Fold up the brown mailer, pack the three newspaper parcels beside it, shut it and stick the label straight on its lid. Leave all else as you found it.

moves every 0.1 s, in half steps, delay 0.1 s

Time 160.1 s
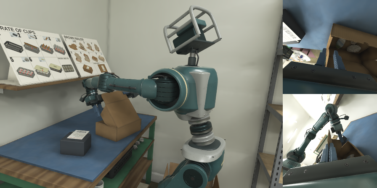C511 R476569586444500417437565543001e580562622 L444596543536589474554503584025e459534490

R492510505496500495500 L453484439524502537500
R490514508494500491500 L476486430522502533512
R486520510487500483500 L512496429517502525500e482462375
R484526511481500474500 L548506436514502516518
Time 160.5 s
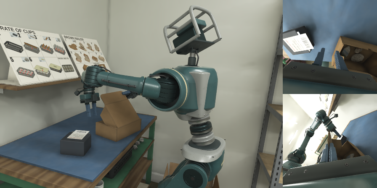C511 R474571587444500417441570540001e578562621 L437593531512599490554502584041e452525463

R481530514478500467500 L569512437510504511500
R481532514477500466500 L576514437508504510521
R483532513476500463500 L577514438508504510500
R484532511474500462500 L581518454507502507521
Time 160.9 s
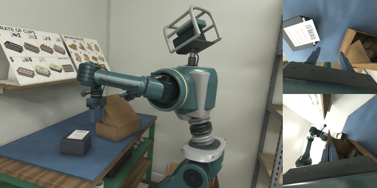C511 R470576589444500417456585530001e573563620 L448595519503600497555501583065e452523448

R487530509473502461500 L585526483
R491528506472502458500 L586534507498500499520
R494528506470500457500 L585534516e493502545
R495528504469500456500 L583536519498502499516
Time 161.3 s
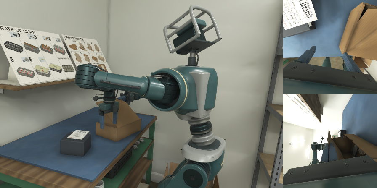C511 R467583591444501417486598510002e568564618 L468601514500600500556500583099e452525445

R496528502466500452500 L579536529
R499528502464500449500 L568540546
R503530499459500441500e488498497 L558544570
R505530496455500436500e494496498 L543542582
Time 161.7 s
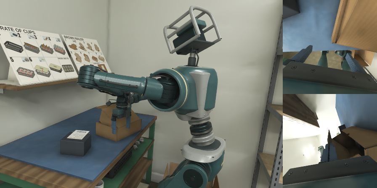C511 R467588592444501417516598490002e566565617 L482608520500600500556501583110e451527457

R509526494457500437500e500498500 L527534577
R513522491459500441500e503502502 L511524561
R513518491462500448500e505500503 L499514542
R513514491465500451500 L494508527
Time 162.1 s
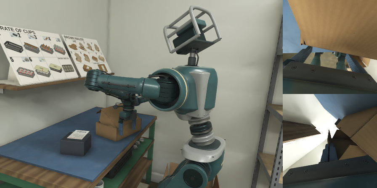C511 R469594591443501418555574463002e566564617 L489616536500600499556501583110e453533476

R513510491470500457500
R511508493475498468500
R507504497486498484500
R497498501503500507510
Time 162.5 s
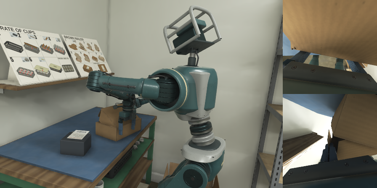C511 R471597589444501417575544450001e568563618 L488617539500600500556500583110e454534478

R490488505522500536508
R484482511536500559517
R484480511544500566500
R489480514540500561520
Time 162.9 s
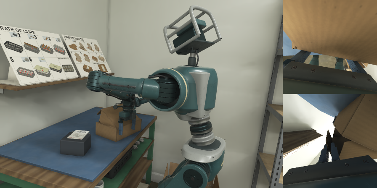C511 R469594590444500417562566458009e566564617 L488617539500600500557500582110e454534478

R498480525535500553500
R513486539526500538524
R532492558517502522500
R534496555507500511500
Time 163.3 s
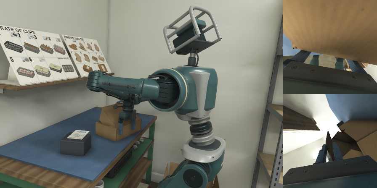C511 R469591595444500417532593479025e566565617 L488616539500600500557500582110e454534478

R520498529
hold
hold
hold
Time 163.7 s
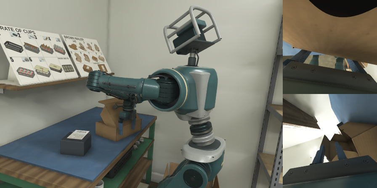C511 R474590602444500417527595482033e568564618 L488616539500600500557500582110e454534478

hold
hold
R501502498
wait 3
R506494502508514484503e549470524
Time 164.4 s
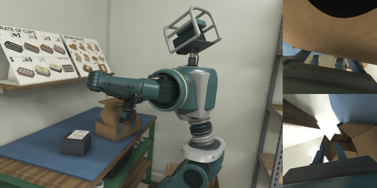C511 R474590602444500417527595482033e568564618 L488616539500600500557500583110e454534478

R514486504513530468500
R525482506519538460500
R527484506522542455500
R529480507522544450508
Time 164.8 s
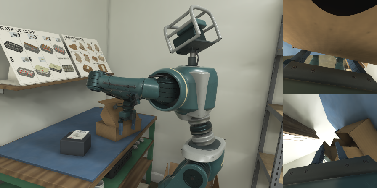C511 R478587603429528435548586484036e588550626 L488617539500600500557500582110e454534478

R526480504518540457500
R521482501516536463500 L499500502
R520486498515534465509
R518484497514532466500e494398491 L499500502
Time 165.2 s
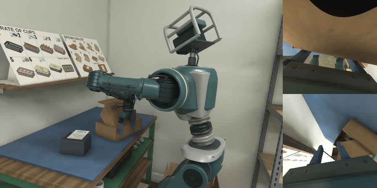C511 R482584604426552458564574479049e594536627 L488616539500600500556500583110e454534478

R516484494514532466500e482392484 L497500501
R516484494515532465510 L496500502
R519482493517536461500 L496500502
R523480493520540458516e446380444 L496500502
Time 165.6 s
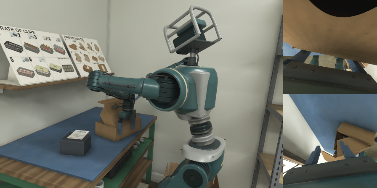C511 R486580602435573481575559471063e591513624 L487616540500600500557500582110e454534478

R523478491520542458500e450420452 L496500502
R520480487519540460520e450452463 L496500502
R516480482516536463500e445468467 L495500504
R513478480515534465500e442480472
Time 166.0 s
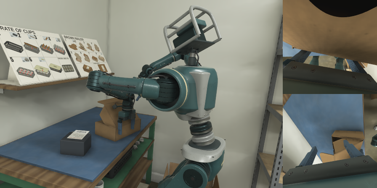C511 R490576599458590508579541456091e580494614 L487616540500600500557500582110e454534478

R510484485511524476500e458490480
R504496493504510490500e483498494
L500500500
hold
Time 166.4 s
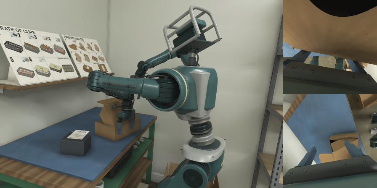C511 R492573597473594519578533447092e572491610 L486616540500600500557500582110e454534478

R498500499500500500496
R494504487501500503500e491504499
R487508468505502508500e479500492
R483512456508502510500e466486476
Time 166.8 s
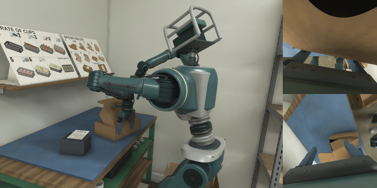C511 R491574595471594520577535447088e571491610 L486616540500600500557500582110e454534478

R477510450506502509500e451434417
R465506443503502507500e435406364
R452498434e430430361
R445500427500502500500e434478403
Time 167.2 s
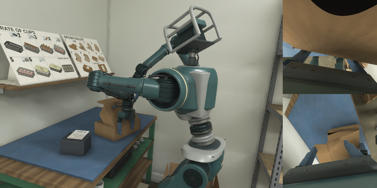C511 R483575581466591524574541447088e557477587 L486616540500600500557500583110e454534478

R446504428498500496497e442512449
R453510444490500486500e447536495
R464516468481500474497
R472522485475500468500
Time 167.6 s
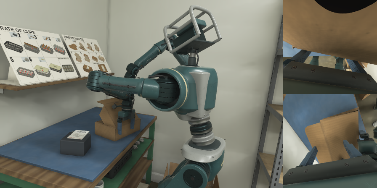C511 R474576570473594520576533445084e548480581 L486616540500600500556500583110e454534478

R473522490475498468500
R474524500477498469500
R476528508479500470497
R480532513479500470500
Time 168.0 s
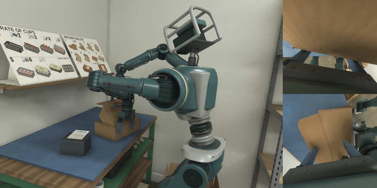C511 R468581569497600503581504442081e538495588 L486616540500600500557500583110e454534478

R484534511477500469496
R489536507477500469500
R495538504479500470494
R507538497487500483500e479564499
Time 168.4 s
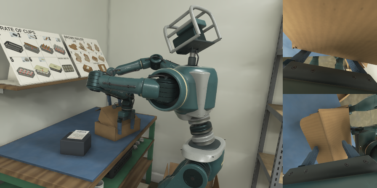C511 R465589571522596484578473444071e526516586 L486616540500600500557500582110e454534478

R519536488499500497493e507524523
R525532483510500514500e527480536
R526530481518500523500
R517534487508500510500
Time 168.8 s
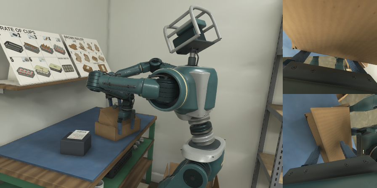C511 R468595569517598487579478443065e528518589 L487616540500600500557500582110e454534478

R503538499491500487500
R490542508486500481500 L496500502
R483540513493500489503
R484530511501500498500 L504496490
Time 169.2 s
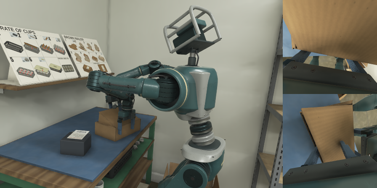C511 R468602569523596483578471444070e525525588 L487616540500600500557500582110e454534478

R490518508506500506513 L512492474
R489510510511502516500 L504478464
R486510510514502519513 L488462464
R484512514514500519500 L478454467
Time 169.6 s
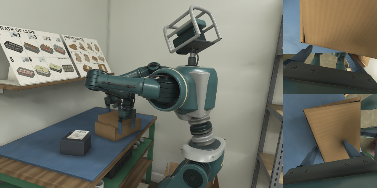C511 R466605571517598487579478443087e526525588 L487613535500600500557500582110e453532475

R486514510512500515504 L477456469
R488514511510500514500 L479456470
R491514506509500513504 L480458471
R493514507508500510500 L481458474
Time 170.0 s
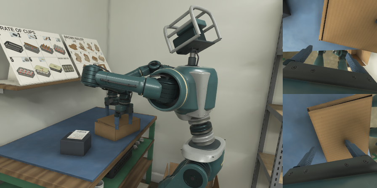C511 R463607572508599494581490442099e527523589 L483603528500600500556500583110e452527465

R494516506506500509500 L483460475
R494512506506500506500 L487472483
R495506504504500505500
hold
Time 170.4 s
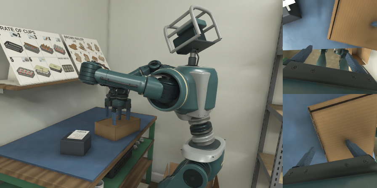C511 R463609573504600497581495442100e527522590 L480596524500600500557500582110e452523456

hold
hold
R497468505 L483496470500500500486
R494434501504498505497 L469492440500500500472e504492427
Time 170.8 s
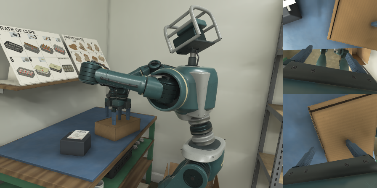C511 R463607573504600497581495442100e527521590 L478596522500600500557500582107e452523454

R486426484507484511500 L465490425
R481450467512464519493 L468490427500500500470
R469474452518446528500 L465490428
R459488438521434534495 L464490430500500500475
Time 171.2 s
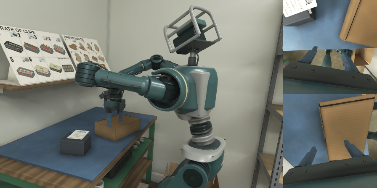C511 R459596569494600503590507457091e529513589 L472594508500600500556500583075e453522439

R454494431519428538500 L467490432
R453496428516426538495 L470490436500500500484
R454498423509426541500 L472492444
R454500419503426544495 L475494451500500500491
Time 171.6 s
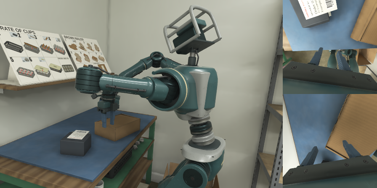C511 R450595554464593504593535510081e528508584 L465592494500600500556500583046e459525421

R455502414497422546500 L477494454
R459504415492424542495 L481494459500500500496
R466506426487436535500 L486496470
R472508440485448528500 L492498483
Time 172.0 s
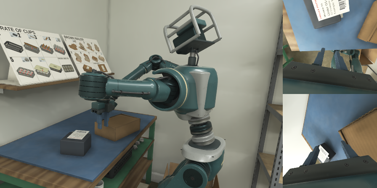C511 R441595536442578475559561552071e527513586 L460591484500600501556499583033e465528410

R477508447485454524494e503622540 L495498490499502502497
R478510448483456523500e510652533 L494498491
R480510449483456523500e512660508 L495498490498500499500
R482510450485454524500e509654475 L493498489e507498493
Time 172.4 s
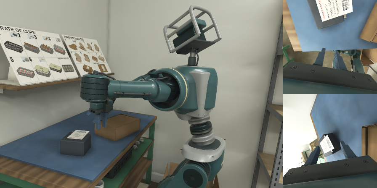C511 R435597523444561444525577559065e528545592 L459590482500600500557500582030e467529407

R486508455487458520500e506622454 L495500490e507496493
R492504476491476514500e503564466
Re501524487
L500500500
